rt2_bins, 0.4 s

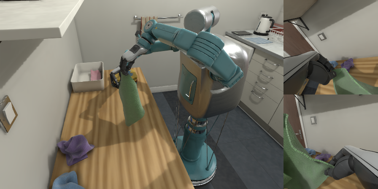R 558 -55 224, 0 71 -71, 99 11 11, 0, tips 15 38 125, 21 48 125, 5 48 125. L 527 110 396, 20 -13 -97, -81 -58 -8, 0, tips 19 -46 121, 21 -58 125, 5 -52 122. Base. Camera 625 849 772, -19 -81 -56, -97 22 0

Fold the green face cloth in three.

0 118 103 152 87 113 122 255 128 128 128 128 128 128 128 128 128 124 131 117 119 116 92 255 128 128 128 128 128 128 128 128 128 128 128 128
